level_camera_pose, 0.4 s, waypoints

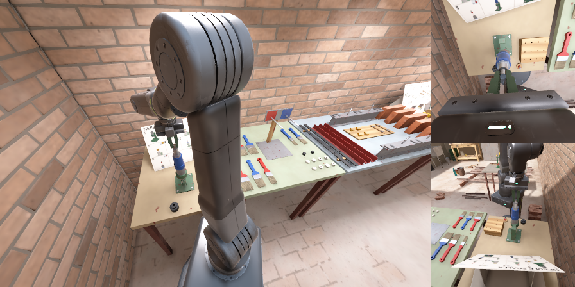R -188 435 488, 0 100 -1, 97 0 24, 13. Base. Camera 768, 0 66 75, 100 0 0
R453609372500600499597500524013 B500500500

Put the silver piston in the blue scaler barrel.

R453620372500600499597500524025
